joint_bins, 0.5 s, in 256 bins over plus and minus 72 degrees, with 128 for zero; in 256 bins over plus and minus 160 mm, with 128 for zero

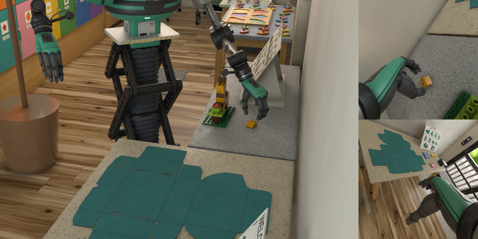R joints 8 141 -50 128 38 5 83, 330 -460 266, 0 0 -100, 100 0 0, 96, tips 15 -12 123, 21 106 124, 4 106 125, -13 107 122, -28 104 102. L joints 13 25 -22 96 1 -69 48, 512 241 54, 1 -1 -100, -93 -36 -1, 47, tips 15 -16 124, 23 -77 126, 6 -77 126, -10 -41 66, -21 -39 60. Torso joints 336. Base. Camera 1891 -763 843, -81 40 -44, 44 90 2

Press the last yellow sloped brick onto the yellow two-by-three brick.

128 128 128 128 128 128 128 255 128 128 128 128 128 128 128 128 128 128 128 128 128 128 128 127 125 126 118 125 138 130 124 128 128 128 128 128 128 128 128 128 128 128 128 128 128 128 128 128 128 128
